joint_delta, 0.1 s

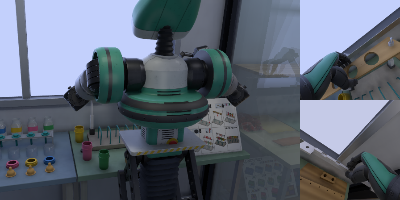R joints 39 51 -12 97 46 -77 15, 577 -384 339, 16 -1 -99, 99 -4 16, 3, tips 16 38 124, 24 55 125, 7 56 125, -10 43 56, -22 41 51. L joints 56 16 -50 89 24 -89 47, 571 26 256, 0 -1 -100, -100 1 0, 52, tips 15 -13 125, 21 -79 125, 4 -80 126, -12 -80 122, -28 -89 109. Torso joints 355. Base. Camera -945 391 724, 89 -33 -31, -32 -94 6

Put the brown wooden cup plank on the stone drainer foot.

R500500500501500500500497t503521491i497490496m498493496r500500500l501500500 L479503491495486524505485t502462490i500521495m500513497r500505500l500501500 B500500500
